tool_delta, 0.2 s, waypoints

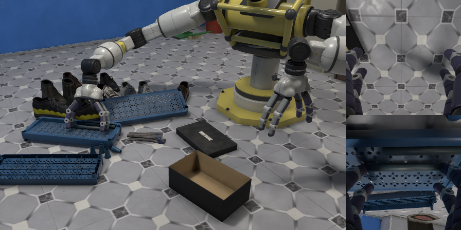R -484 943 1657, -8 90 -43, 98 0 -18, 175, tips 29 -99 235, 29 101 234, -29 98 235, -29 -97 235. L 506 737 1328, 0 100 0, 86 0 50, 202, tips 29 117 235, 29 -117 235, -29 -117 235, -29 117 235. Camera 1022, 0 47 88, 100 0 0

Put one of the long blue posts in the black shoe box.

R500500500500500500488t500499501i500493502m500496501r500504501
